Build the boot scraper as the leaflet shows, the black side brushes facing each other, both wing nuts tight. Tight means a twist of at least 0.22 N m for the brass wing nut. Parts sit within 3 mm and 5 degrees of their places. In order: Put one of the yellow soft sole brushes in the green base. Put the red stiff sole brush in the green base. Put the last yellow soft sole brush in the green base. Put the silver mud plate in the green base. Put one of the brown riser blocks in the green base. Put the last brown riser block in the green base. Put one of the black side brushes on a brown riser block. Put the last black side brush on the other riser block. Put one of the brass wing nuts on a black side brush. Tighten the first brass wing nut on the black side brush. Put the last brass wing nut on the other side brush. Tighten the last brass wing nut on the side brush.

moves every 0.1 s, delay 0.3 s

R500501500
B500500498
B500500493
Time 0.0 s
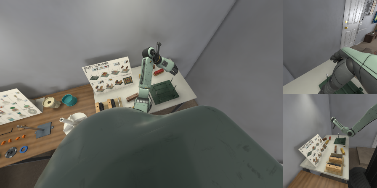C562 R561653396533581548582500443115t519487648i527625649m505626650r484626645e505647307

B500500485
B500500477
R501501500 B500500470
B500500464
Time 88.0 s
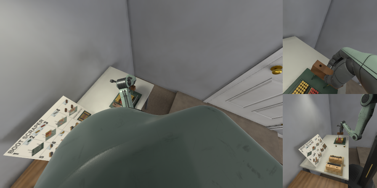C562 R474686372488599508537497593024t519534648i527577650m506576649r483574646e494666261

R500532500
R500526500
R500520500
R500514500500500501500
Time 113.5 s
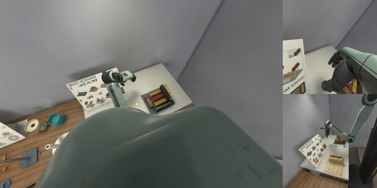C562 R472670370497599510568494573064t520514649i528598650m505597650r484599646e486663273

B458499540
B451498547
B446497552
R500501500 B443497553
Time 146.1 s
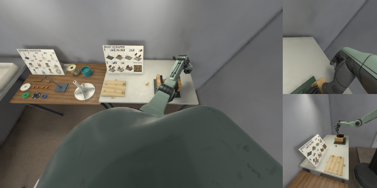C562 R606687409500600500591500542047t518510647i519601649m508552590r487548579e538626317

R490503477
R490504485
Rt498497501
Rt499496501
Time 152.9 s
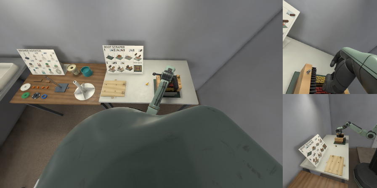C562 R559678394510597523539475589018t522530628i523581630m508552589r487548579e513660280

R470518503495482500500
R473522505494483500500
R475526506494483500500
R476529506493483500500
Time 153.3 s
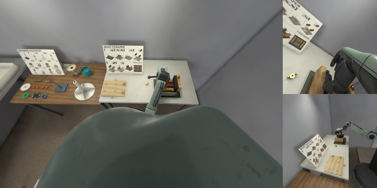C562 R543680394507598520513480597019t522530628i523582630m508552590r487548580e510661278

R478531506493483501500
R479532507494483501500
R480533506494484501500
R481532506495485502500
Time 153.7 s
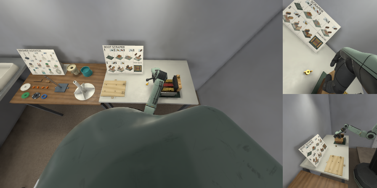C562 R531692396504599511486490599019t522530628i523582630m508552590r487548580e510660281

R483529505496488502500
R487525504497491501500
R493518502498494501500
R498512500
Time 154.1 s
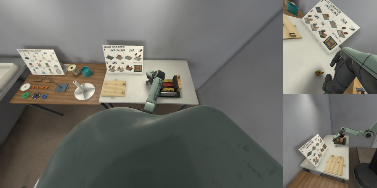C562 R523706398501600502463498593019t522530628i523582630m508552590r487548580e511657288

R501507500
hold
R500501500
hold
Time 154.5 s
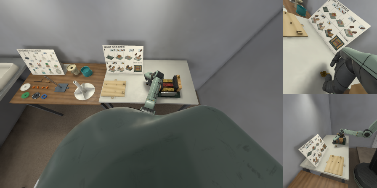C562 R520713399500600499456500590019t522530628i523582630m508552590r487548580e512655292

R500502500
R500511501
R500521501501500499500
R500524501
R500523501t500501500i500499500
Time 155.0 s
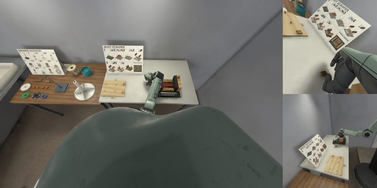C562 R520714399500600500456500590019t522530628i523582630m508552590r487548580e512655292

R500517501500501500500t500505500i500495500
R500512500
R500507500i501495500
Rt500502500i501495500
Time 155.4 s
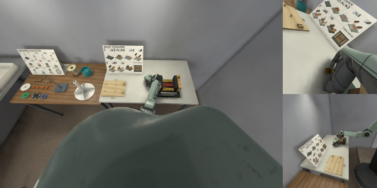C562 R520723399500600500456500590018t522530628i523582630m508552590r487548580e512655293

Ri501495500
Rt500502500i500495500
Rt500503500i499500500
Rt500500499i500499500
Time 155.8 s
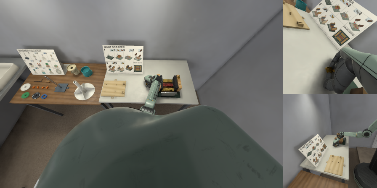C562 R520725400500600500457500590009t522535628i524575631m508552589r487548580e512655293

Rt500502499i500497499m500500499r500500498
Rt500504498i501494497m500500496r500500496
hold
Rt501506498i501494498m500500496r500500496
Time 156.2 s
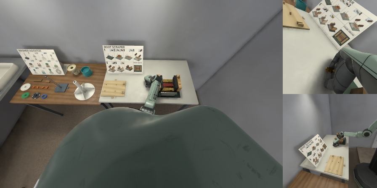C562 R520725400500600500457500590008t522536629i524574631m508552589r487548580e512655293

Rm500500496r500500497
Rm500500496r500500497
R500501500m500500496r500501497
R500493500
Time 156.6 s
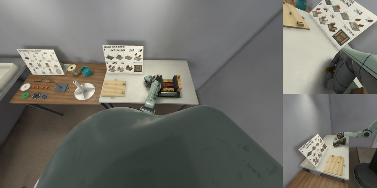C562 R520725399500600500457500590007t522537628i524572630m508552584r487548575e512655293

R501483500t500505498m500500496r500501497
R506470501
R511460501500499500500m500501497r500501497
R515455501500498500500
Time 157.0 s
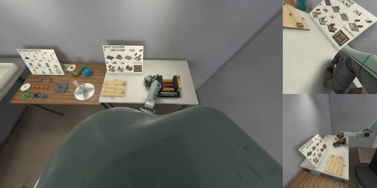C562 R520723399500600500457500590006t522537628i524572631m508552580r487549571e512655292

R517454501
R520455501499499500500r500502499
R524458501499498500500
R530467502500497500500
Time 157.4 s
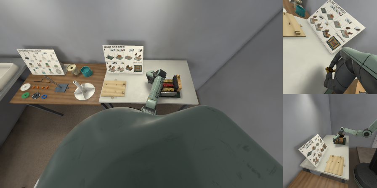C562 R525705399501600501456499590007t522537628i524572631m508553576r487550568e514655293

R534477501499497501500
R532486501499498501500
R526493501500498500500
R516499500
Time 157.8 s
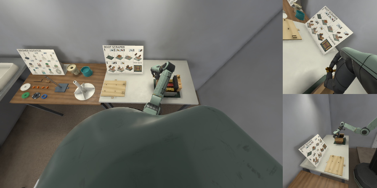C562 R537688400501600501453500588007t522537628i524572631m508554576r487552567e520651297

R508503500
R503505501
R501505501
R500505500
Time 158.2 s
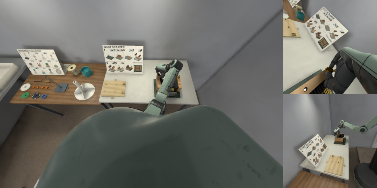C562 R546686400500600501451500587007t522537628i524572631m508554576r487552567e526646301

R500505499
hold
hold
hold
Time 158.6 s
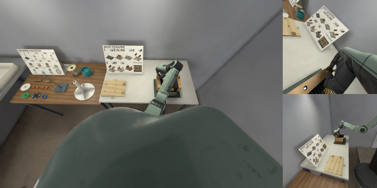C562 R547687400500600500451500587007t522537628i524572631m508554576r487552567e527646301

R500503501500502499500
R499506502500505499500
R499507501500510500500
R500506500501514500500
R500504499501517499500
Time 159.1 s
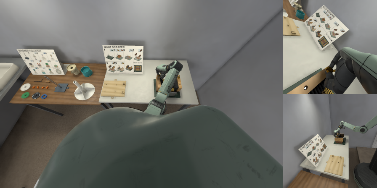C562 R547688400501600501452500588007t522537628i524572631m508554576r487552567e526647301

R500503499500518499500
R500503499500518500500
R500503499500519500500
R500504499500518500500
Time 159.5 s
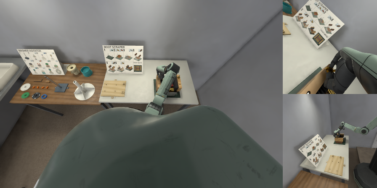C562 R547690401501600501471500596007t522537628i524572631m508554576r487552567e523650297

R500504499500518499500
R500505500500518499500
R500506500500518499500
R500505499500518500500
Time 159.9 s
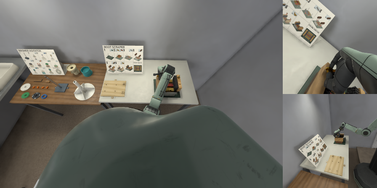C562 R547691400501600500499500600007t522537628i524572631m508554576r487552567e518654293

R500503499500518500500
R500503499500518499500
R500503499500517499500
R500503500499514500500
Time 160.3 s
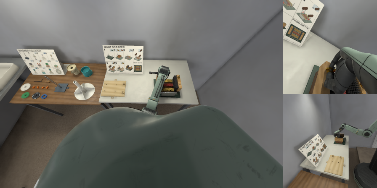C562 R547693400501600500527500596007t522537628i524572631m508554576r487552567e514655291

R500503500499511500500
R500503500499508500500
R500503500499505500500
hold
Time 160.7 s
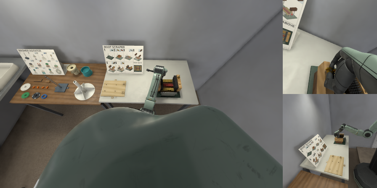C562 R547693400501600500551499586007t522537628i524572630m508554576r487552567e511656291

hold
R500502500t501503499i501496498
R500501500t500501500i500498500
Rt500499500i499500500
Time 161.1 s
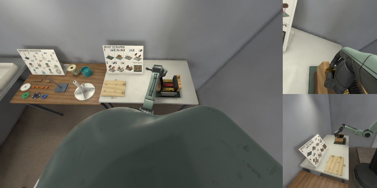C562 R547693400502600499558500581007t522537628i524572630m508553576r487552567e510656292

R500501500i500501500
R500500500t500499499
R501499501t500499500i500501500
R501497502t500497500i499503499
R501496503t501493501i499508499m500499504r500498503
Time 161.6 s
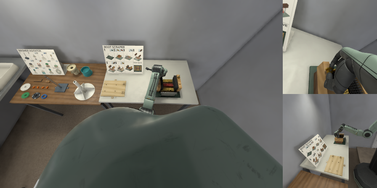C562 R547693400501600499558500582009t521536629i524574631m508553576r487552567e510656292

R500495504501500501500t501489501i499511500m500499508r500497507
R500495504t500489502i499511500m500498509r500497508
R501495503t497490507i498511504m500500507r500499507
R501495503t496491512i497509509m500501505r500500505
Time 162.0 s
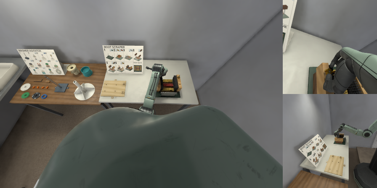C562 R548691401501600499558500582017t522530629i523580630m508553579r487551569e511655293

R501495503t498491515i498507513
R500496504500500501500t500493512i499507513m500500502r500500502
R497498510t501497506
R495499516t501499501i500503503
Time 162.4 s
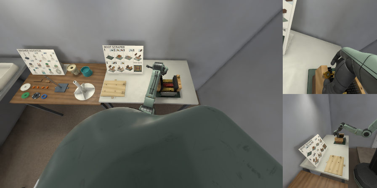C562 R548688402501600500558500582038t519516640i520594638m508552588r487549578e511654295

R498500521t500501499
R504501523
R514501519
R521501512
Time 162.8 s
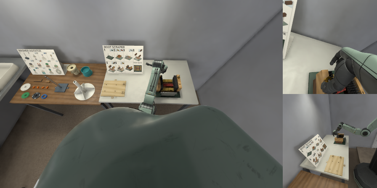C562 R547687407500600499558501581046t520511648i520600648m508552589r487549579e512652299

R523501500t500504500
R522501488t499504500
R513502478t499503500
R501501474
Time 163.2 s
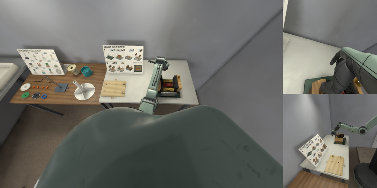C562 R553687414499600499558501582048t522509647i520601648m508552589r487549579e515646306

R488503478t498497500
R479504486t497494500
R475503499t496493500
R476503511t498493500
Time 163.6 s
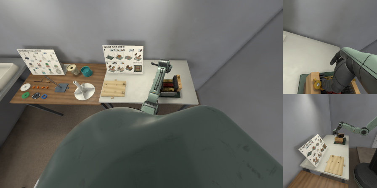C562 R556686406500600500558500581040t522518647i520601648m508552589r487549579e516650301

R487502520t500495500
R498501524
R511501520
R520501512t501503499
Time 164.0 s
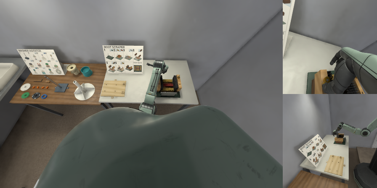C562 R548687407500600500558500582048t515510647i520601648m508552589r487549579e512652299

R523501499t499504499
R522501487t497505500
R513502478
R502502474t497502500
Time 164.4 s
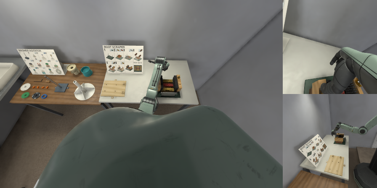C562 R553687414499600499558501581049t521508647i520601648m508552589r487549579e515646306

R489503478
R479503486t498498500
R475503499t499496500
R478502511t500496500
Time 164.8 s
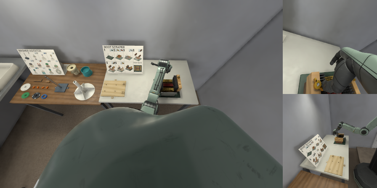C562 R556687406500600500558500581041t518516647i520601648m508552589r487549579e516650301

R488501520t501496500
R499501524
R511501521t502501500
R521501513t501503500
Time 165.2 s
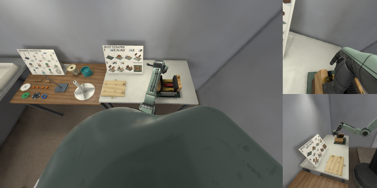C562 R548687407500600500558500582045t514512647i520601648m508552589r487549579e512652299

R524501500t500504500
R522501487
R513501478t498503500
R503501475
